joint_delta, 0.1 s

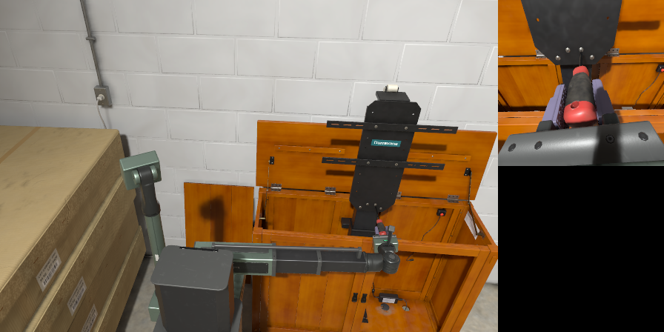R joints 86 156 156 90 -86 81, 288 -710 947, 100 0 -1, 0 -99 16, 33. Torso joints 479. Base. Camera -987 -273 2097, 83 10 -55, 12 -99 0

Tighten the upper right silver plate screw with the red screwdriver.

R500500500500502233490 B500500500
